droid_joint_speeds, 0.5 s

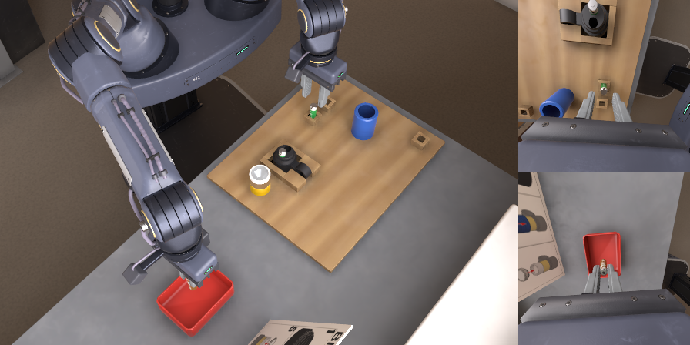R joints 18 51 9 43 -27 83 -109, 617 -408 864, 0 0 -100, -99 -15 0, 13. L joints -49 43 -33 96 4 54 119, 452 38 843, 0 0 -100, -99 -15 0, 32. Torso joints 405. Base. Camera 1027 -575 1844, -42 34 -84, 64 77 -2

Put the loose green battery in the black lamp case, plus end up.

[0.00, 0.00, 0.00, 0.00, 0.00, 0.00, 0.00, 0.93, 0.05, 0.10, 0.03, 0.06, 0.04, -0.16, -0.02, 0.71, 0.000, 0.000, 0.000, 0.000]
